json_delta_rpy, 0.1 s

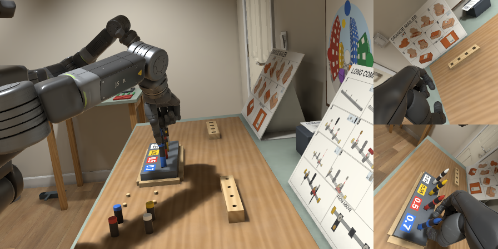R 492 -90 122, 0 -1 -100, 13 99 -1, 12, tips 14 28 124, 15 66 126, 6 44 74, -10 40 66, -21 39 59. L 444 417 214, 0 0 -100, -100 0 0, 15, tips 17 -26 107, 17 -68 108, 6 -43 74, -9 -40 66, -21 -39 59. Base. Camera 581 -996 371, -2 97 -24, 100 0 -10

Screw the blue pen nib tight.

{"right": {"position": {"x": 0.3, "y": 0.4, "z": 0.0}, "rotation": {"roll": 0.1, "pitch": 0.0, "yaw": 11.1}}}
